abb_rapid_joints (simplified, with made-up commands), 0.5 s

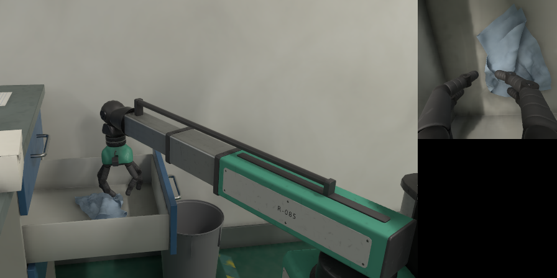R joints 57 163 177 0 -95 -56, 484 -668 463, -5 8 -100, 100 -2 -5, 28, tips 19 -23 146, 18 21 147, -18 46 147, -18 -55 147. Torso joints 378. Camera 459 675 1180, -17 -91 -38, -99 16 4
MoveAbsJ [57.0,162.5,177.0,-0.1,-95.2,-55.5], v10, fine, tool0;
g_MoveTo 28.0;
Set_thumb [18.6,-22.9,146.3];
Set_index [18.4,21.1,146.8];
Set_middle [-18.4,46.0,146.6];
Set_ring [-18.4,-54.5,146.8];
Set_torso [378.1];

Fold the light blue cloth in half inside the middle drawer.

MoveAbsJ [57.0,162.9,177.3,-0.1,-95.3,-55.4], v60, fine, tool0;
g_MoveTo 28.3;
Set_thumb [18.9,-22.9,146.1];
Set_index [18.4,21.3,146.4];
Set_middle [-18.4,46.3,146.8];
Set_ring [-18.4,-55.0,146.8];
Set_torso [350.1];
